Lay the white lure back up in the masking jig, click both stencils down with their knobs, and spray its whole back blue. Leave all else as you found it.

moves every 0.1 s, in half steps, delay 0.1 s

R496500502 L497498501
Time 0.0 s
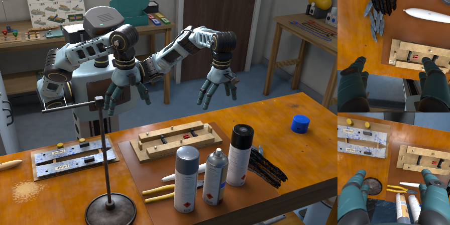C533 R467646491500600500585500552112t519434631i519566631m481566631r481434631e407628521 L545660525500600500415500448112t519566631i519434631m481434631r481566631e523631594

hold
L496500502
R497500501e498496496 Le503496499
Re494490494
L499500502
Re489484491 Le507486504
Re486480489 Le507484504
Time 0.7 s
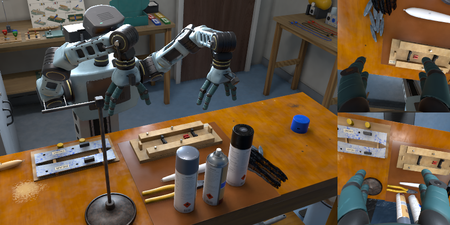C533 R467646491500600500585500552112t519434631i519566631m481566631r481434631e406626521 L545660525500600500415500448112t519566631i519434631m481434631r481566631e523629594

Re484474488 Le510478506
Re484474488 Le510478506
Re484472488 Le510476506
Re482470487 Le510474506
Re482468487 Le512470507
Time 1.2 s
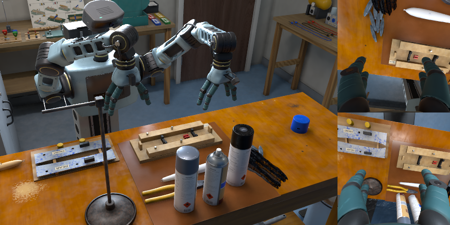C533 R467646491500600500585500552112t519434631i519566631m481566631r481434631e402621519 L545660525500600500415500448112t519566631i519434631m481434631r481566631e525625596

Re482464487 Le512468507
Re483462485 Le512466507
Re483462485 Le512464507
R497502501e486460485 Le513464505
Re486460485 Le513462505
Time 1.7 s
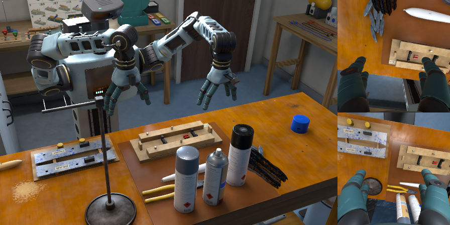C533 R467646491500600500585500552112t519434631i519566631m481566631r481434631e398613516 L545660525500600500415500448112t519566631i519434631m481434631r481566631e528618599

Re488458486 Le514462504
Re488458486 Le512460503
Re489458487 Le512460503
Re492458486 Le512462500
Re492460486 Le512462500
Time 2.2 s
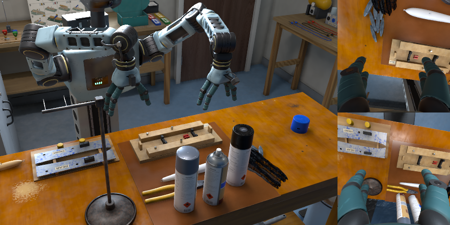C533 R467646491500600500585500552112t519434631i519566631m481566631r481434631e395603513 L545660525500600500414500448112t519566631i519434631m481434631r481566631e530609600

Re495460485 Le513462498
Re495460485 Le511462497
R498498503e497460486 Le511462497
Re498460487 Le509462496
Re498460487 Le510462494
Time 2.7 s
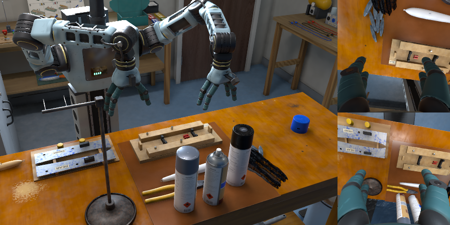C533 R467646491500600500585500552112t519434631i519566631m481566631r481434631e393594510 L545660525500600500414500448112t519566631i519434631m481434631r481566631e533601601

Re500460488 Le509462493
Re500460488 Le510464492
Re503462488 Le508464491
Re503462488 Le508464491
Re503462488 Le508464491
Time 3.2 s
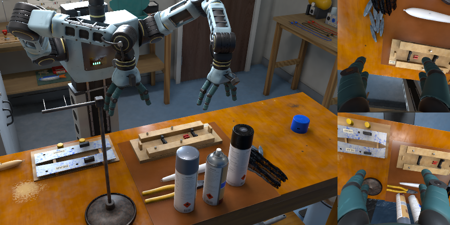C533 R467646491500600500585500552112t519434631i519566631m481566631r481434631e393586508 L545661525500600500414500448112t519566631i519434631m481434631r481566631e535592600

Re504462489 Le507464488
Re504462489 Le507464488
Re507462488 Le505464487
Re507462488 Le505464487
Re509462489 Le506466485
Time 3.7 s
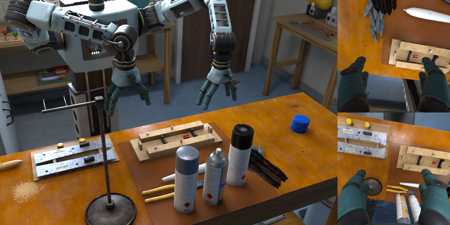C533 R467646491500600500585500552112t519434631i519566631m481566631r481434631e393577506 L545661525500600500414500448112t519566631i519434631m481434631r481566631e536584598

Re509464489 Le506466485
Re511464490 Le505466484
R497498501e511466490 Le505468484
Re510470492 Le504472486
Re510474492 Le504476486
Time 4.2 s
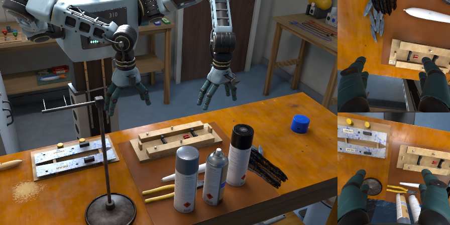C533 R467646491500600500585500552112t519434631i519566631m481566631r481434631e395569504 L545661525500600500414500448112t519566631i519434631m481434631r481566631e538576596

R496498502e509478493 Le503480488
Re508480495 Le502482489
Re508482495 Le502486489
Re508486495 Le502486489
Re508488495 L497496501e501488491
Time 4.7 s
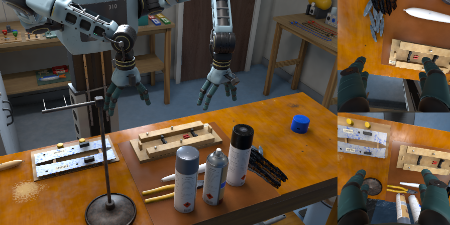C533 R467646491500600500585500552112t519434631i519566631m481566631r481434631e396564502 L545661525500600500414500448112t519566631i519434631m481434631r481566631e538572594

Le501492491
R497496501
Re504494498 L496496502e501494494
hold
hold
